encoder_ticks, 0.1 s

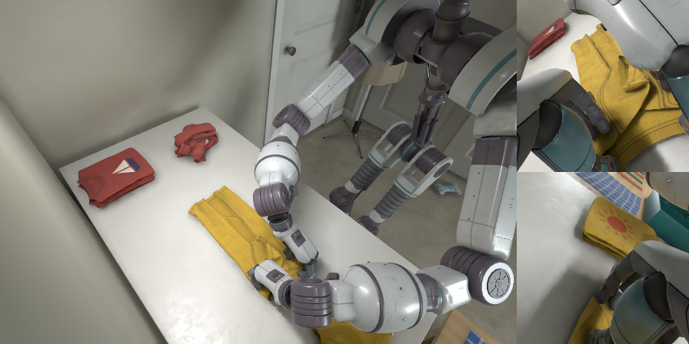R joints 62 4 -58 81 68 -78 -53, 589 243 22, 0 1 -100, -33 94 1, 38, tips 21 29 153, 30 87 154, 6 88 154. L joints 46 38 -22 86 76 -77 -57, 704 284 22, 2 -3 -100, -32 95 -4, 33, tips 21 -31 153, 30 -84 154, 6 -84 154. Torso joints 509. Base. Camera 893 533 841, -31 -61 -73, -92 40 5
2756,2095,1392,2966,2818,1159,1448,38,21,29,153,30,87,154,6,88,154,2573,2483,1794,3027,2912,1171,1397,33,21,-31,153,30,-84,154,6,-84,154,509,0,0,2048

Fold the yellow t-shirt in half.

2754,2098,1395,2962,2823,1161,1441,30,21,33,153,30,82,154,6,84,154,2579,2478,1788,3023,2905,1170,1400,24,21,-36,153,30,-80,154,6,-80,154,508,0,0,2048
